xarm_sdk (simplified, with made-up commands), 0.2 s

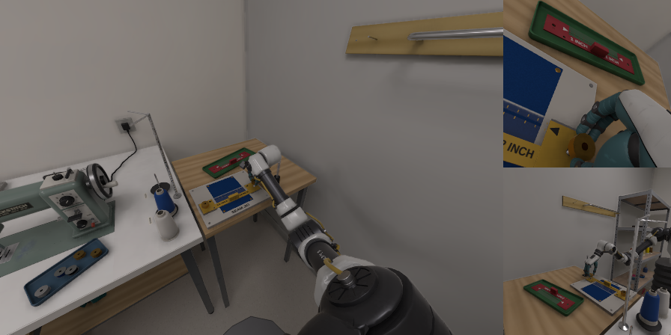R 557 -458 41, 0 0 -100, 97 -26 0, 25, tips 15 26 124, 24 66 125, 6 66 125, -10 42 56, -22 42 51. Base. Head -38 35. Camera 62 -59 566, 65 -50 -58, -61 -79 0
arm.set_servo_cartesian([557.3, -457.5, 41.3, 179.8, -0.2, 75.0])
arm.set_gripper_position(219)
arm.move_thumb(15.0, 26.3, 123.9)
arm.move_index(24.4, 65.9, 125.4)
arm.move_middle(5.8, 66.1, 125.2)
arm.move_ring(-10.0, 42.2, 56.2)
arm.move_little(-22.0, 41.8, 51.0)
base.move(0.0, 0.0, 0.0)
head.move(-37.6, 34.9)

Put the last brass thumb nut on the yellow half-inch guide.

arm.set_servo_cartesian([558.2, -457.3, 37.3, 179.7, -0.3, 75.0])
arm.set_gripper_position(86)
arm.move_thumb(16.8, 40.0, 120.3)
arm.move_index(23.0, 57.6, 123.2)
arm.move_middle(5.5, 58.8, 122.1)
arm.move_ring(-10.2, 42.4, 56.0)
arm.move_little(-21.6, 41.9, 50.9)
base.move(-0.1, 0.0, 0.0)
